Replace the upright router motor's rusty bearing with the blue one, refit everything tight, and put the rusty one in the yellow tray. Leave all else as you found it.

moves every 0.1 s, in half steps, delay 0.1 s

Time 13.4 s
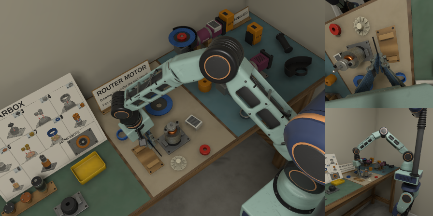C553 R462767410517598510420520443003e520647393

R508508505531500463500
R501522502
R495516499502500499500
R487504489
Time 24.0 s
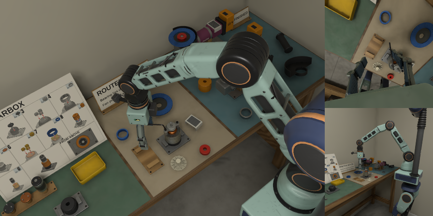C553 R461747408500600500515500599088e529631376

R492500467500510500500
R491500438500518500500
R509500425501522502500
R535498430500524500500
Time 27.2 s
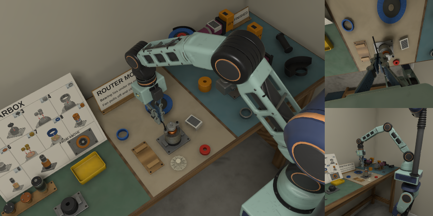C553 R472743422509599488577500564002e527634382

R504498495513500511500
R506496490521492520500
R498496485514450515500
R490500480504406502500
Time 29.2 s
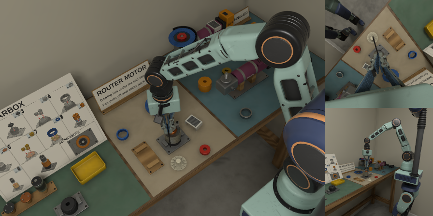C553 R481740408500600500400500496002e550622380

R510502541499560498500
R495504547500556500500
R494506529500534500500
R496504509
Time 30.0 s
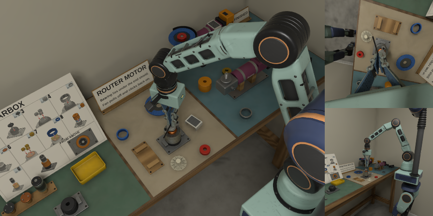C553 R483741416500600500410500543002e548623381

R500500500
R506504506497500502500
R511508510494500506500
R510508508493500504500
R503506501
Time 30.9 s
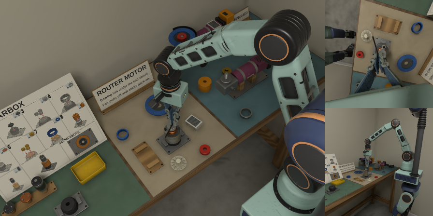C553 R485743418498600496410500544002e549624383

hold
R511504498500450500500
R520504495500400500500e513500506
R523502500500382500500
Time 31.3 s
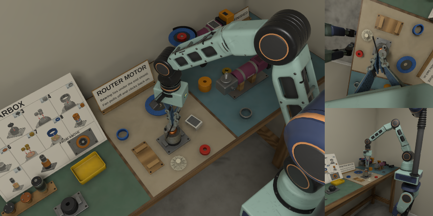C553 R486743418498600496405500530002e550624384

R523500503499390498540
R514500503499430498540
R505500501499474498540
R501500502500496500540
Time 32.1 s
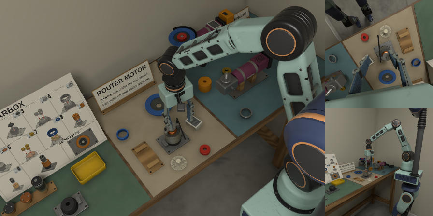C553 R490743418501600496410500457074e553624386

R500500500
hold
R506502499
R543516486504500502500
R578526474508500502500
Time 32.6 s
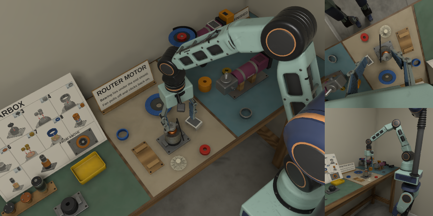C553 R490743418502600496410500457088e554624386

R578518482507504503500
R553506503503508501500
R545502520499510498500
R545500529499514498500
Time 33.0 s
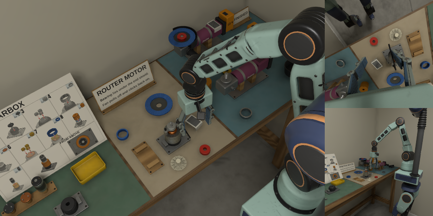C553 R505747415499600500409500459088e560619378

R543498549500520500500
R531500568500522500500
R506500576499524498500
R478500572499524498500
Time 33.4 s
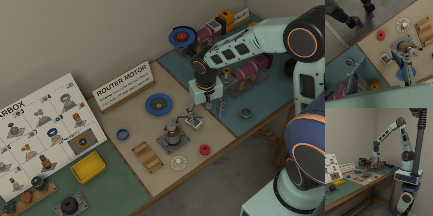C553 R513747425499600500404499472087e563620381

R443500557502524499500
R420500538503522501500
R414500507503522501500
R420500480502524499500
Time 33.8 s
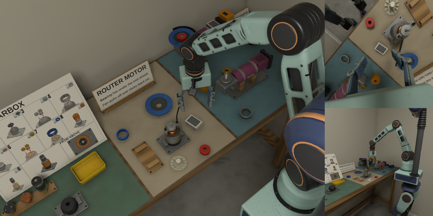C553 R503747438500600499401500490088e557625391

R431500450502524499500
R441500428501522502500
R465500409501522502500
R494498404501524502500
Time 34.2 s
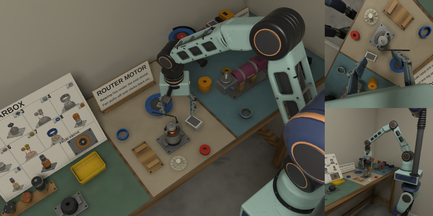C553 R489747431501600500400501506088e548627389

R528498406501524502500
R556500415498524501500
R572500441498522501500
R576500471497522499500
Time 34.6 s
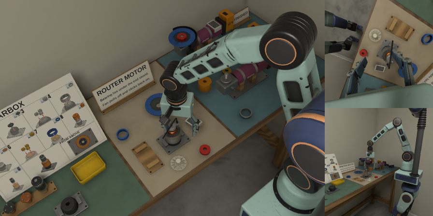C553 R492747408500600501403500525088e552620377

R576500503497524499500
R571500530499524498500
R555500553499524498500
R532500569499522498500
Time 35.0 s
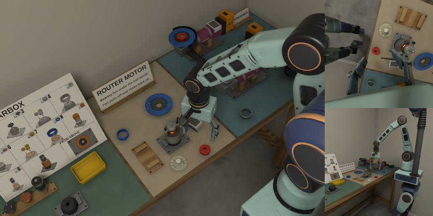C553 R508747408499600501409499542087e560617369

R497500581499522498500
R465500579500524500500
R442500563502524499500
R428500539502522499500
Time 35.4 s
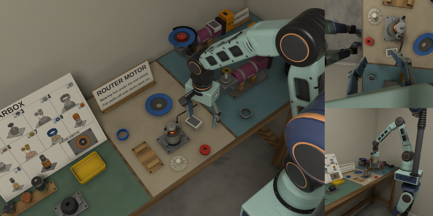C553 R509747424500600499418500558087e558620378

R415500509502522499500
R409500484501524502500
R415500455501524502500
R430500433501522502500
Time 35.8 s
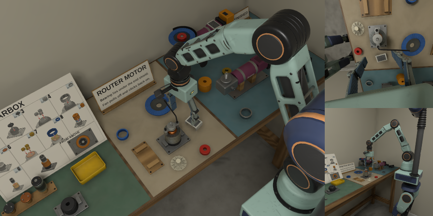C553 R494747428501600499428501569088e548625385

R457498412501522502500
R487498400501524502500
R516498409501524502500
R537500429500524500500
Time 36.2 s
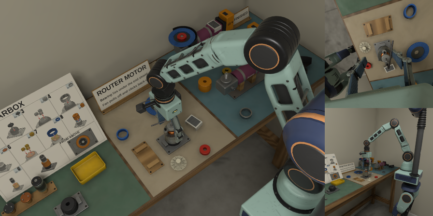C553 R481747409500600500444500583088e544623377

R559500451497524499500
R574500472497522499500
R576500503498522501500
R570500531500524500500
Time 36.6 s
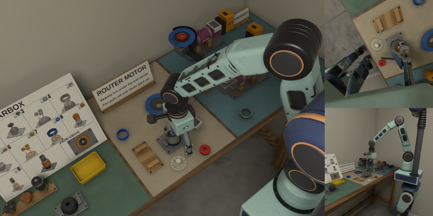C553 R493747398500600500459500591087e552618368

R550500561499524498500
R528500581499524498500
R497500585499522498500
R472500577500522500500
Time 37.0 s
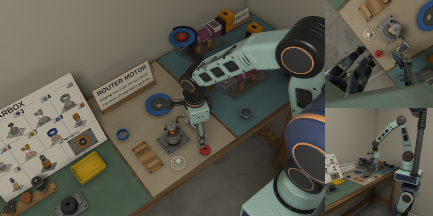C553 R504747409500600500476500597088e556618369

R443500564502524499500
R420500550502524499500
R405500524502524499500e437530523
R404500495501522502500e440526505
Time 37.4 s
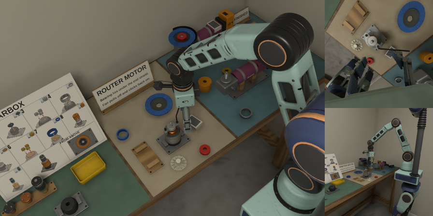C553 R493747424500600499494501600088e547623379

R408500459501522502500
R426500439503522501500
R456498454503514501500
R486500485
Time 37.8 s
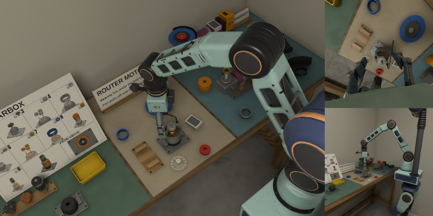C553 R474747417501600500511500599087e535628378

hold
hold
hold
hold
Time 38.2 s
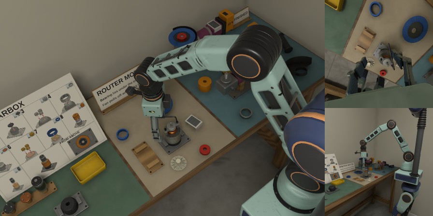C553 R472747415500600500513500599088e535628377

R495500468498510501500
R493500434500520500500
R509498422500522500500
R535498430500524500500
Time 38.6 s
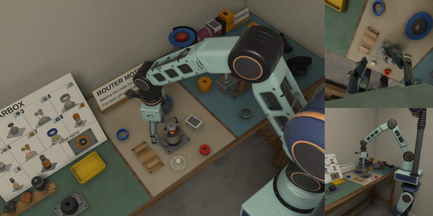C553 R471747408500600500520500598088e535626374

R560498452500524500500
R572500476500524500500
R576500510498524501500
R577500543497522499500
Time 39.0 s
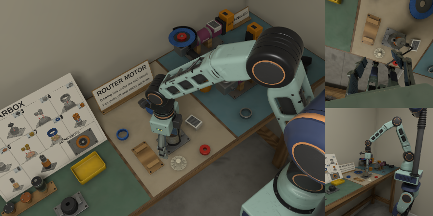C553 R482746397500600501537499593088e543621366

R555500565499522498500
R530500578499524498500
R499500584499524498500
R473500591502524499500
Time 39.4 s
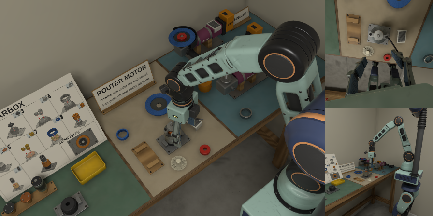C553 R494746410500600500553501585087e548620369

R445500579502522499500
R426500563502522499500
R418500535502520499500
R425500510501518502500
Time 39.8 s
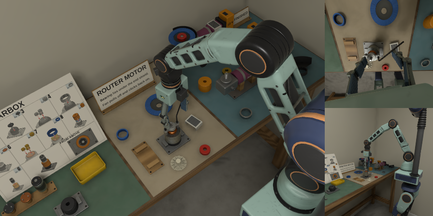C553 R484746427500600499567500574088e538627378

R441500495501512502500
R467498492500508500500
R525488499489504490500
R574480512480502482460
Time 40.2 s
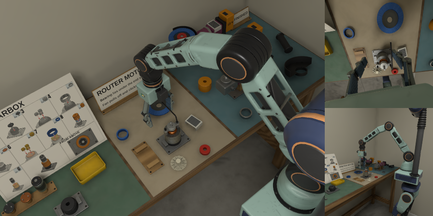C553 R472746427501600499574500567087e530632380

R564484513483502487460
R525494503492500495460
R503500498499500498460
R499500498500500500460
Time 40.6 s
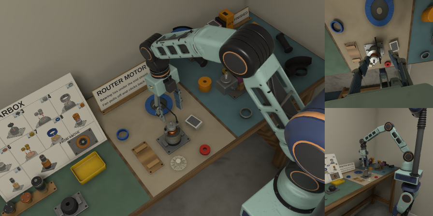C553 R482743429509599489575500566062e532632384

R500500500500500500460
R500500500500500500466
hold
hold
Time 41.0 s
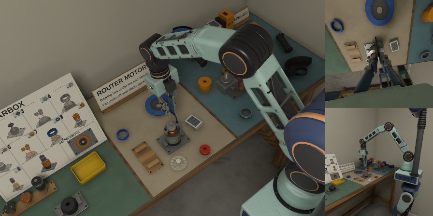C553 R482743429510599489575500566005e532632384

hold
R501500502503500501500
R505498497513500511500
R507496491521490520500
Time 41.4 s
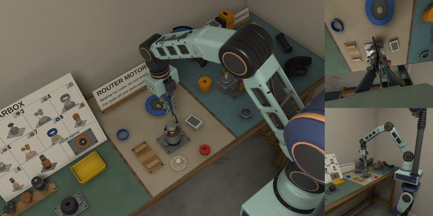C553 R482743429509599489575500566002e532632383

R500496484515450517500
R490500480503406505500
R489502478498386497500
R495502475498382497500
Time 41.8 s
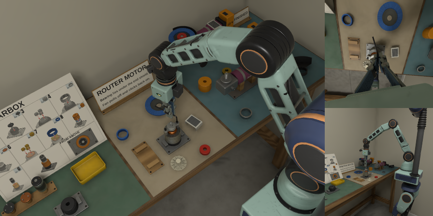C553 R482743426499600501547500588002e540625378

R501500474500382500500
R506500475498382501500
R513500478497382499500
R517500481499382498500
